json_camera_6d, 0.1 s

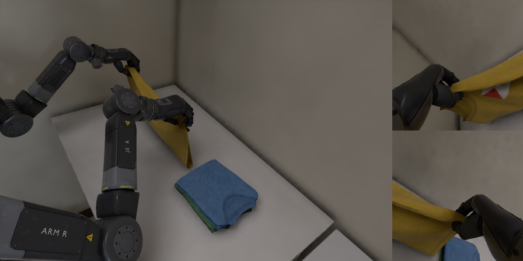R -49 -29 792, 31 53 79, 76 -64 14, 4, tips 16 40 122, 21 59 125, 4 60 125, -12 56 122, -28 57 109. L -244 -222 996, 31 53 79, -76 64 -14, 3, tips 15 -42 123, 21 -59 125, 4 -60 125, -12 -55 122, -28 -56 109. Base. Camera 682, 8 -77 -64
{"right": {"position": [-0.049, -0.029, 0.792], "rotation": [-0.574, -0.558, 0.600, 0.760, -0.636, 0.136], "gripper": 0.004, "thumb": [0.016, 0.040, 0.122], "index": [0.021, 0.059, 0.125], "middle": [0.004, 0.060, 0.125], "ring": [-0.012, 0.056, 0.122], "little": [-0.028, 0.057, 0.109]}, "left": {"position": [-0.244, -0.222, 0.996], "rotation": [0.577, 0.554, -0.600, -0.756, 0.640, -0.137], "gripper": 0.003, "thumb": [0.015, -0.042, 0.123], "index": [0.021, -0.059, 0.125], "middle": [0.004, -0.060, 0.125], "ring": [-0.012, -0.055, 0.122], "little": [-0.028, -0.056, 0.109]}, "base": [0.000, 0.000, 0.000]}

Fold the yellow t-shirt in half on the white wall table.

{"right": {"position": [-0.053, -0.024, 0.793], "rotation": [-0.574, -0.558, 0.599, 0.758, -0.640, 0.129], "gripper": 0.000, "thumb": [0.016, 0.044, 0.121], "index": [0.021, 0.054, 0.124], "middle": [0.004, 0.059, 0.124], "ring": [-0.012, 0.056, 0.122], "little": [-0.028, 0.058, 0.109]}, "left": {"position": [-0.249, -0.216, 0.997], "rotation": [0.577, 0.554, -0.600, -0.755, 0.643, -0.132], "gripper": 0.000, "thumb": [0.016, -0.047, 0.121], "index": [0.021, -0.055, 0.124], "middle": [0.004, -0.058, 0.124], "ring": [-0.012, -0.055, 0.121], "little": [-0.028, -0.056, 0.109]}, "base": [0.000, 0.000, 0.000]}
